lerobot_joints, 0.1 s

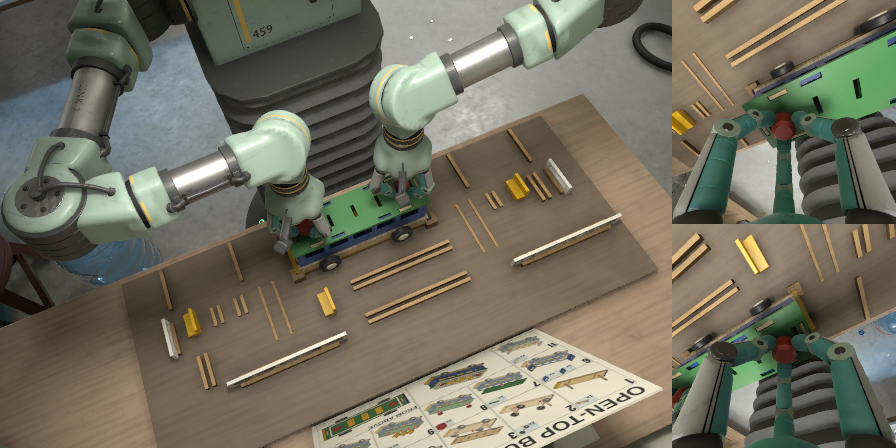R joints 92 31 -98 127 -125 101 36, 376 -100 131, 0 0 -100, -87 -49 0, 22, tips 0 -19 145, 16 9 146, -16 10 146. L joints 101 25 -110 125 -115 86 -13, 377 83 131, 0 0 -100, 6 -100 0, 22, tips 0 19 145, 16 -10 146, -16 -9 145. Torso joints 433. Base. Camera 781 -131 914, -44 9 -89, 38 92 -9
{"right_j1.pos": 91.7, "right_j2.pos": 30.7, "right_j3.pos": -98.1, "right_j4.pos": 126.6, "right_j5.pos": -124.5, "right_j6.pos": 100.6, "right_j7.pos": 35.5, "right_grip.pos": 15, "right_thumb_x.pos": 0.0, "right_thumb_y.pos": -18.5, "right_thumb_z.pos": 145.4, "right_index_x.pos": 16.2, "right_index_y.pos": 9.4, "right_index_z.pos": 146.0, "right_middle_x.pos": -16.4, "right_middle_y.pos": 10.0, "right_middle_z.pos": 145.6, "left_j1.pos": 101.4, "left_j2.pos": 25.4, "left_j3.pos": -109.9, "left_j4.pos": 125.1, "left_j5.pos": -115.4, "left_j6.pos": 85.8, "left_j7.pos": -13.2, "left_grip.pos": 15, "left_thumb_x.pos": 0.0, "left_thumb_y.pos": 18.9, "left_thumb_z.pos": 145.4, "left_index_x.pos": 16.0, "left_index_y.pos": -9.8, "left_index_z.pos": 146.1, "left_middle_x.pos": -16.4, "left_middle_y.pos": -9.4, "left_middle_z.pos": 145.4, "t1.pos": 433.1, "forward.pos": 0.0, "left.pos": 0.0, "turn_left.pos": 0.0}

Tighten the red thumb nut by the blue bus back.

{"right_j1.pos": 86.9, "right_j2.pos": 31.0, "right_j3.pos": -92.3, "right_j4.pos": 126.8, "right_j5.pos": -129.5, "right_j6.pos": 107.8, "right_j7.pos": 70.5, "right_grip.pos": 5, "right_thumb_x.pos": 0.0, "right_thumb_y.pos": -10.8, "right_thumb_z.pos": 142.1, "right_index_x.pos": 4.2, "right_index_y.pos": 3.3, "right_index_z.pos": 140.1, "right_middle_x.pos": -6.4, "right_middle_y.pos": 2.0, "right_middle_z.pos": 140.6, "left_j1.pos": 104.9, "left_j2.pos": 24.1, "left_j3.pos": -114.1, "left_j4.pos": 125.2, "left_j5.pos": -112.1, "left_j6.pos": 80.2, "left_j7.pos": -50.0, "left_grip.pos": 5, "left_thumb_x.pos": 0.0, "left_thumb_y.pos": 10.1, "left_thumb_z.pos": 142.0, "left_index_x.pos": 5.1, "left_index_y.pos": -2.2, "left_index_z.pos": 140.0, "left_middle_x.pos": -5.6, "left_middle_y.pos": -3.8, "left_middle_z.pos": 140.5, "t1.pos": 433.1, "forward.pos": -0.1, "left.pos": 0.0, "turn_left.pos": 0.0}
